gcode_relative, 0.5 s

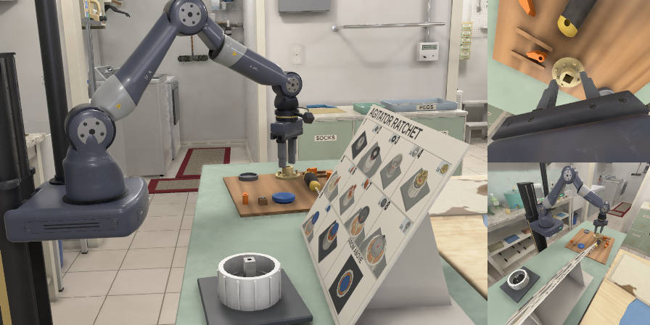R 569 174 937, 0 1 -100, -60 -80 -1, 46. Base. Camera 377 -1206 1269, 5 97 -23, 100 -6 -3

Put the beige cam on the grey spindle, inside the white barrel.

G91 G1 X1.2 Y0.3 Z-19.0 A-0.1 B0.1 C0.1 S45.5
